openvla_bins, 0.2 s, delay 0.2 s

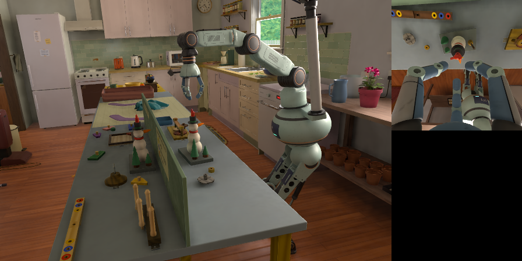R -19 -161 1368, 7 96 26, 31 -27 91, 39, tips 0 -28 147, 23 14 146, -24 14 147. Base. Camera 554, -5 -95 -30

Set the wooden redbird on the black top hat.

done
